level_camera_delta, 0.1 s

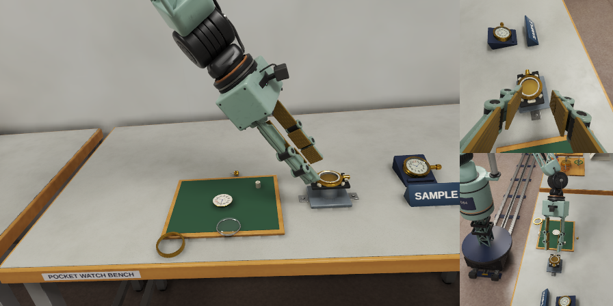R 134 383 627, 57 82 -4, -32 18 -93, 55. Camera 489, -5 48 88, 100 9 0

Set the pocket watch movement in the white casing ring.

R487500497513531514500
